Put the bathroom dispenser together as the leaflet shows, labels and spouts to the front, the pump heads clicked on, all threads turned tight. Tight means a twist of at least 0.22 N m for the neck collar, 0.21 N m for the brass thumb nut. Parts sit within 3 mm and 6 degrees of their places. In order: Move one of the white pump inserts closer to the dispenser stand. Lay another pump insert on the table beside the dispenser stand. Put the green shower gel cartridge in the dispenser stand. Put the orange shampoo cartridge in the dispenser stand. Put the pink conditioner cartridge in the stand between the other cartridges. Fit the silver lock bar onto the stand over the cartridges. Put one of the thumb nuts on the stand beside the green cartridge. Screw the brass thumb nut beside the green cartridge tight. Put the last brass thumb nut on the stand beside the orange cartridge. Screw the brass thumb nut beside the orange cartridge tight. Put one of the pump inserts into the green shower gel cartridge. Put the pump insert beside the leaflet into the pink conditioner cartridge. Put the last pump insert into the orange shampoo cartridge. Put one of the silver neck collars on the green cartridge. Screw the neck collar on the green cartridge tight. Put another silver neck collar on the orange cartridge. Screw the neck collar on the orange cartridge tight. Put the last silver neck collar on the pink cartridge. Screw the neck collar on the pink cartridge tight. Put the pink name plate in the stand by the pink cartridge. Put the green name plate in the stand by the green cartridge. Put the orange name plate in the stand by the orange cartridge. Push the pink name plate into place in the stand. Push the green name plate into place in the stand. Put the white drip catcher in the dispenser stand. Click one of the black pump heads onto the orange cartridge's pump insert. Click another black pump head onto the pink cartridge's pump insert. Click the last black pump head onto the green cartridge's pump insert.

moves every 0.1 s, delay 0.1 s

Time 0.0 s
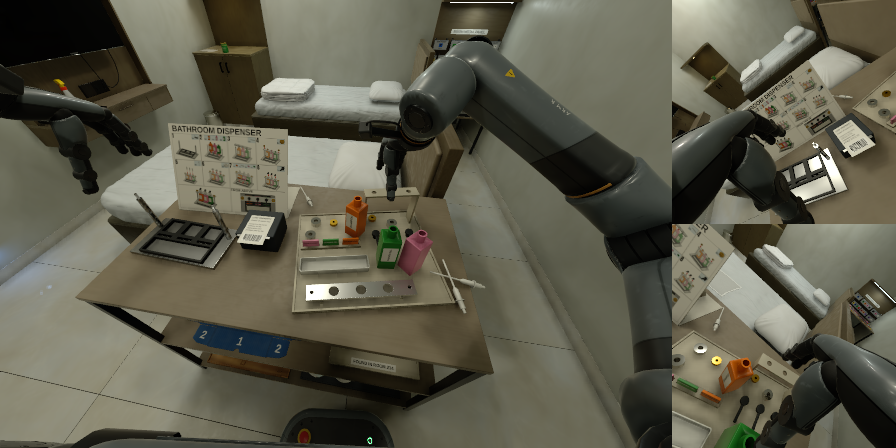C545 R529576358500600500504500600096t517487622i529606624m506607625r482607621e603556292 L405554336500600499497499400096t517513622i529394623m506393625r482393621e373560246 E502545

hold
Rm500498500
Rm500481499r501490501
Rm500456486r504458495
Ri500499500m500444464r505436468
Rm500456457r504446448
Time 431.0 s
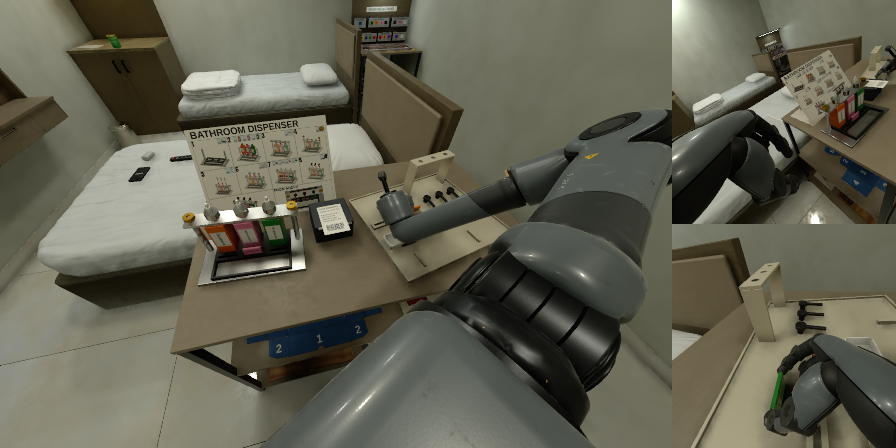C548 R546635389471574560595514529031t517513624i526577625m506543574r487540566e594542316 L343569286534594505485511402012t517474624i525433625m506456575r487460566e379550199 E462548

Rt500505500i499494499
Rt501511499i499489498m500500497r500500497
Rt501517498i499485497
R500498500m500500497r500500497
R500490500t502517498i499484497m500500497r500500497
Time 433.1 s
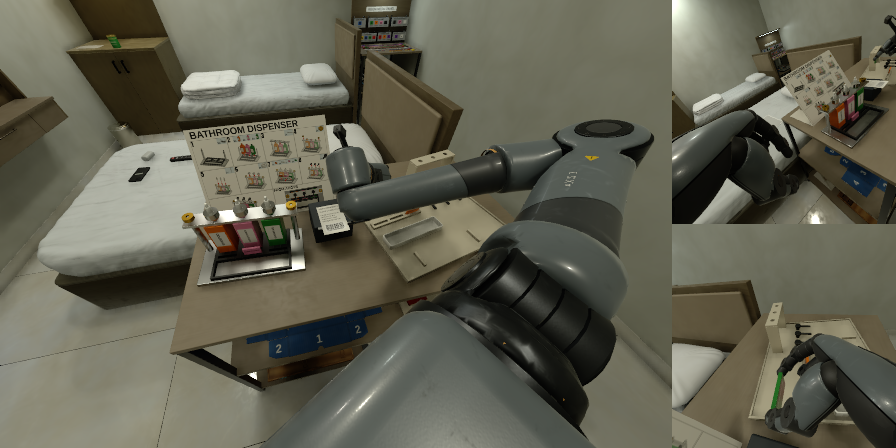C548 R518597375478573564597510522029t516514623i526574625m506545564r487542557e589548322 L342568286534594505485511402012t517474624i525433625m506456575r487460566e378549199 E462548

R480502490500502500500e479513518
R480501490500502500500e478494518
R480499490501501500500
R480500489501502500500e473472516 Le500501500
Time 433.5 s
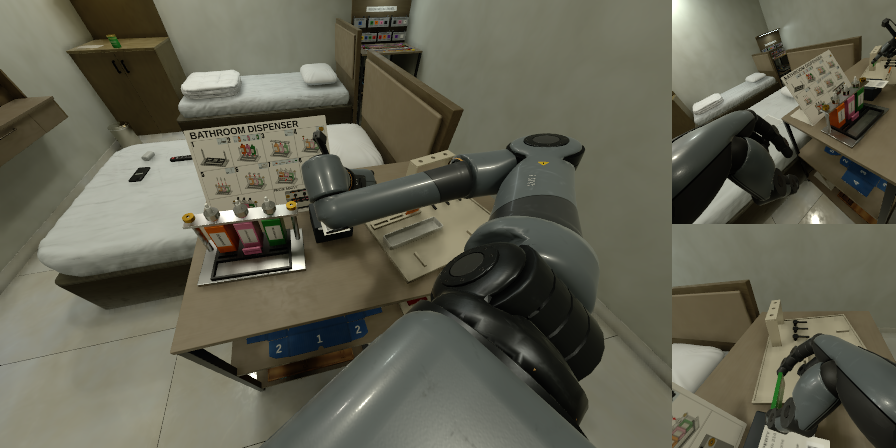C548 R509598370480573565598509519029t516514623i526574625m506545564r487542557e581554330 L342569286534594505485511402012t517474624i525433625m506456575r487460566e378550198 E462548

R479501489500502499500e470464517
R479499489500502499500e465466514
R478499489500502499500e466474512
R478499489500502499500e468481511
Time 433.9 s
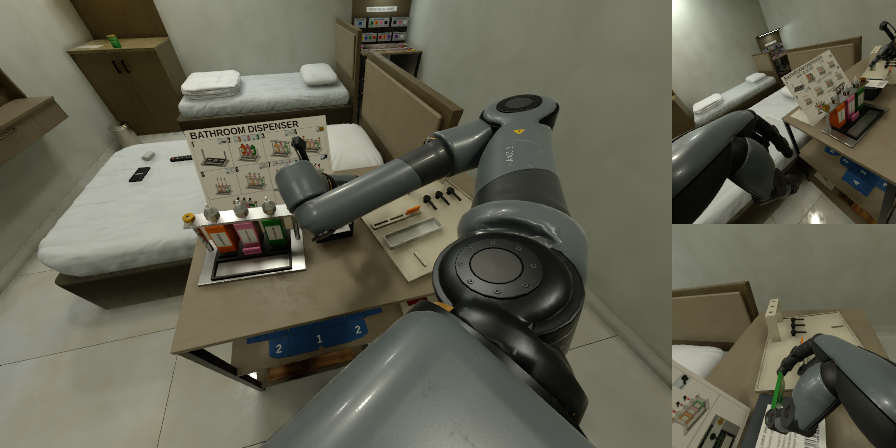C548 R500598366483572567598508517029t516514623i526574625m506545564r487542557e568542337 L342568286534594505485511402012t517474624i525433625m506456575r487460566e379549199 E462548

R468499484500503500500e452478511
R456500477501504499500e434476510
R450499475501504498500e428479504
R448500474501504498500e429484497
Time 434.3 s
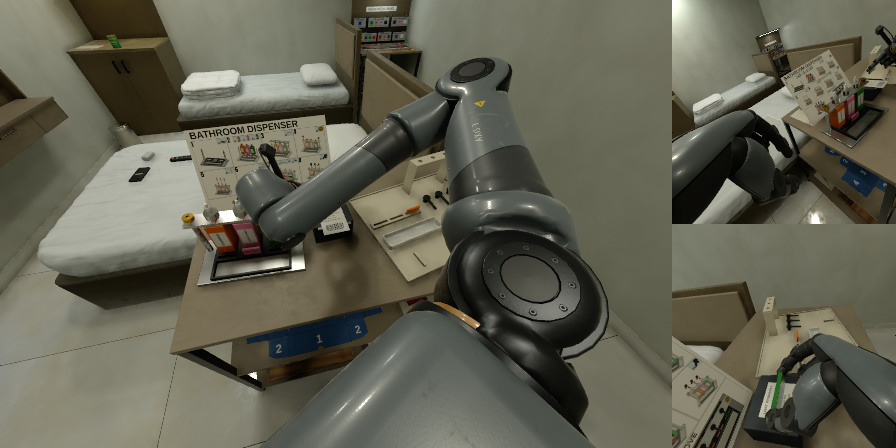C548 R486598359487571569599506512029t516514623i526574625m506545564r487542557e545533341 L342568286534594505485511402012t517474624i525433625m506456575r487460566e378550198 E462548

R450505474501504499500e430487489
R453511474500504499500e431487480
R463525480500502499500e440492477
R476541487e451500478
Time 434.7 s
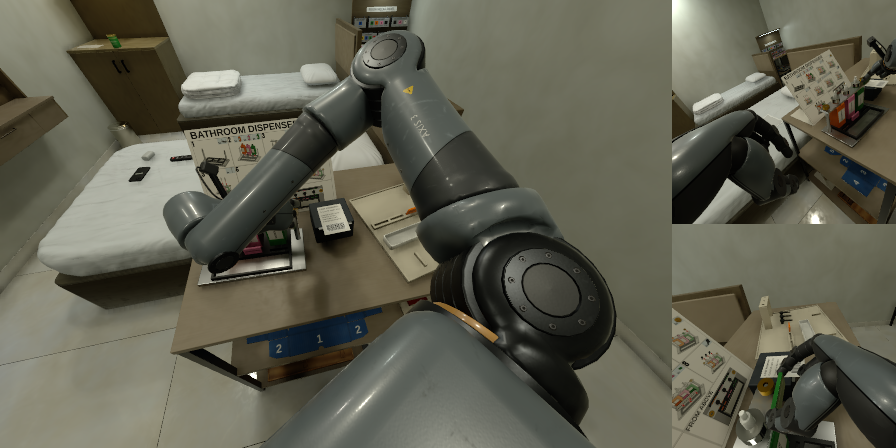C548 R465600348494570571600503506029t516514623i526574625m506545564r487542557e514526337 L343569286534594505485511402012t517474624i525433625m506456575r487460566e379550199 E462548

R489549494e463508483
R497549499e476518492
R501540501e486522498
R501530500
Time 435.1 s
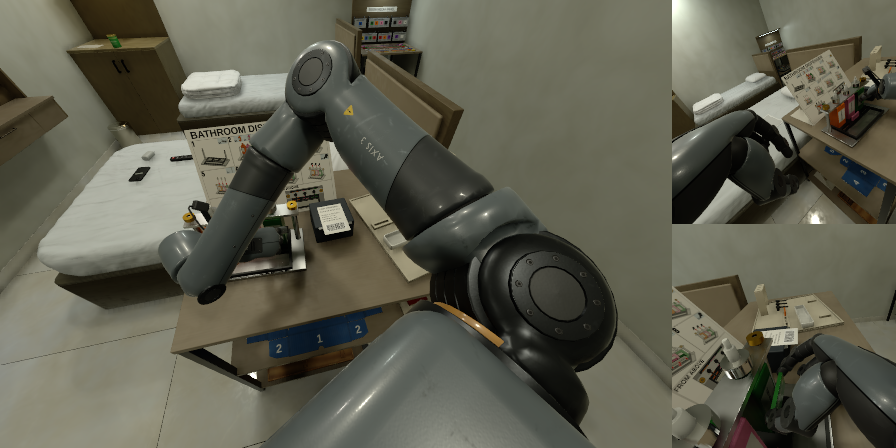C548 R458620345495569572600502505029t516514623i526574625m506545564r487542557e497530329 L343569286534594505485511402012t517474624i525433625m506456575r487460566e379550199 E462548

R501517499
R500505499500500500500
hold
hold
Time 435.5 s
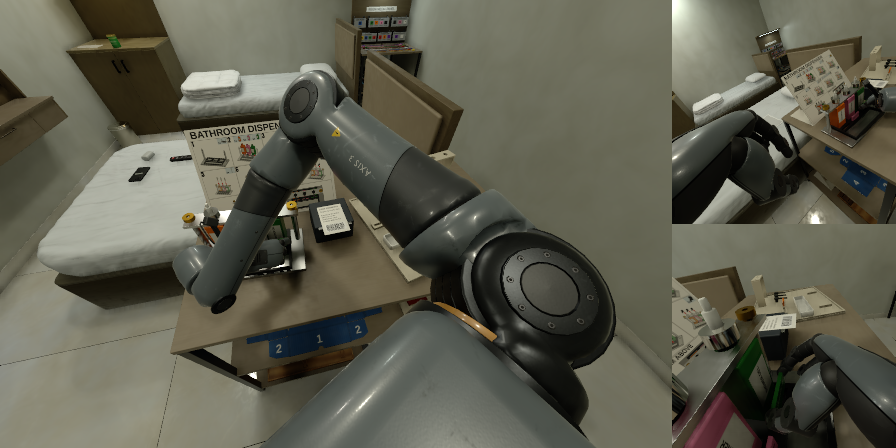C548 R458628344494570572600503505029t516514623i526574625m506545564r487542557e495536329 L343569286534594505485511402012t517474624i525433625m506456575r487460566e379550199 E462548

hold
R502503501497501500500
R502506502494502500500
R501508502
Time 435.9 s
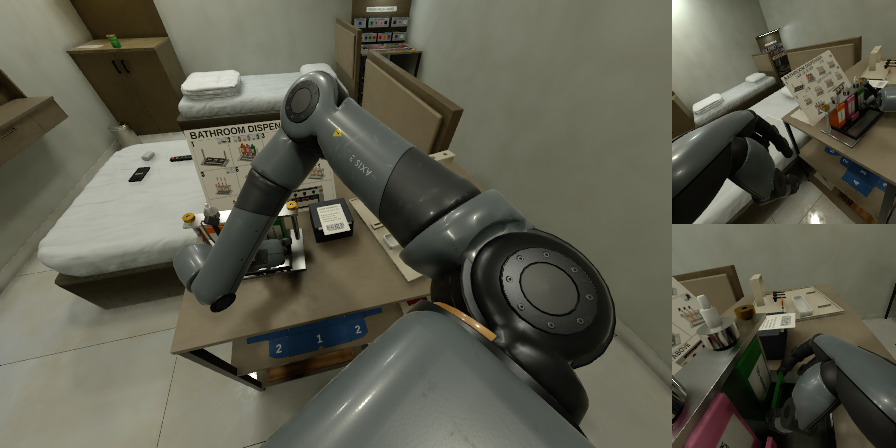C548 R459629345495572569600503504029t516514623i526574625m506545564r487542557e495536330 L343569286534594505485511402012t517474624i525433625m506456575r487460566e379550199 E462548

R501508501
R501508499
R500508499
hold
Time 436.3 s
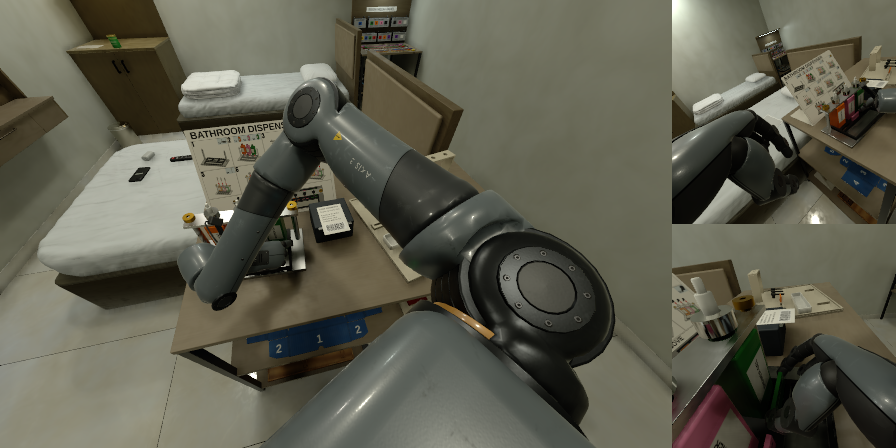C548 R459632345496573568600503503029t516514623i526574625m506545564r487542557e495538330 L343569286534594505485511402012t517474624i525433625m506456575r487460566e379550199 E462548

hold
R501503501
hold
hold
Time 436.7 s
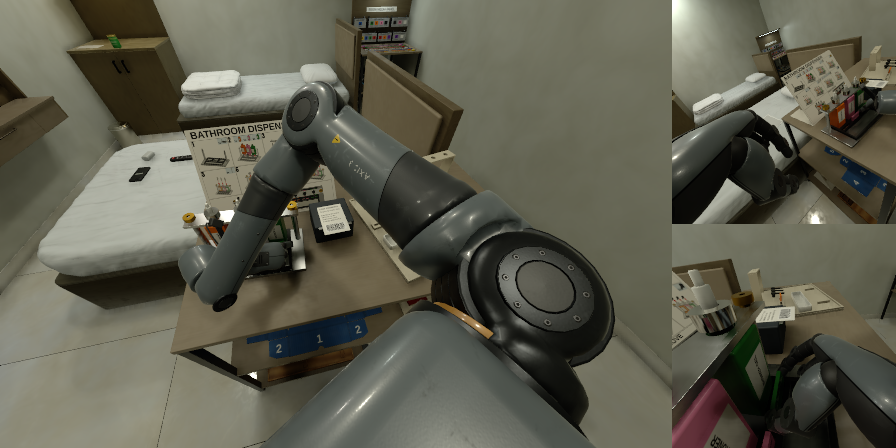C548 R459633345496573568600503503030t516513623i526574625m506545564r487542557e495539330 L343569286534594505485511402012t517474624i525433625m506456575r487460566e379550199 E462548

Rt503514499i499488498
Rt501505500i500496500
Rt500499500i500501500
Rt500499500i500501500
Rt500499500i500502500
